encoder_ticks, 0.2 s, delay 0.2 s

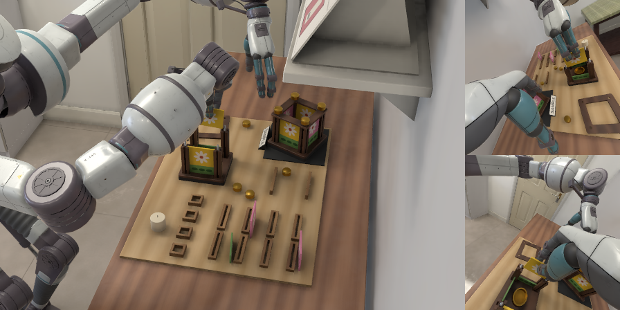R joints 131 3 -72 78 117 -76 -29, 625 306 176, -12 3 -99, -32 95 6, 0, tips 21 49 153, 33 68 155, 9 68 154. L joints 24 103 25 98 125 -68 -33, 653 514 166, 0 -2 -100, -72 70 -1, 119, tips 21 14 152, 30 -130 154, 6 -130 154. Torso joints 284. Base. Camera 1351 -858 1114, -39 68 -62, 87 49 0
3538,2079,1229,2937,3376,1179,1720,0,21,49,153,33,68,155,9,68,154,2322,3214,2327,3159,3465,1269,1670,119,21,14,152,30,-130,154,6,-130,154,284,0,0,2048

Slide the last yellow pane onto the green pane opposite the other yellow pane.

3531,2075,1226,2931,3375,1176,1717,0,23,66,146,32,60,152,8,60,151,2321,3215,2327,3158,3466,1269,1670,119,21,14,152,30,-130,154,6,-130,154,284,0,0,2048
